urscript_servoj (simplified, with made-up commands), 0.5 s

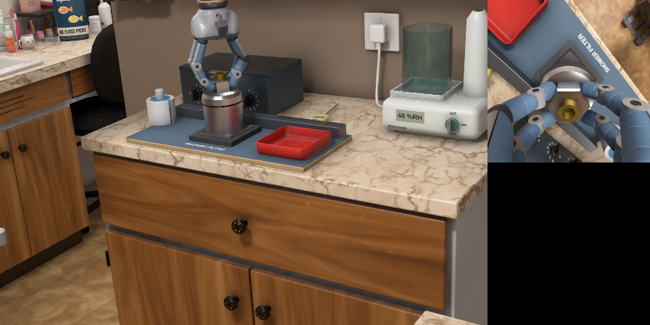R joints 27 32 83 0 64 -167, 841 -279 129, 1 0 -100, -76 65 0, 26, tips 19 -21 146, 18 21 146, -18 20 145, -18 -21 146. Torso joints 389. Camera -345 -1205 517, 75 56 -35, 57 -82 -8
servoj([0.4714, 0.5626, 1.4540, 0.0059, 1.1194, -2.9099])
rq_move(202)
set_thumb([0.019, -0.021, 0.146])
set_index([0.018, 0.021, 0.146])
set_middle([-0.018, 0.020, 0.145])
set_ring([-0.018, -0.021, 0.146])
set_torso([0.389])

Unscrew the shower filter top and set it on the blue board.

servoj([0.4711, 0.5622, 1.4546, 0.0053, 1.1182, -2.7772])
rq_move(185)
set_thumb([0.019, -0.027, 0.145])
set_index([0.018, 0.028, 0.145])
set_middle([-0.018, 0.027, 0.145])
set_ring([-0.018, -0.027, 0.146])
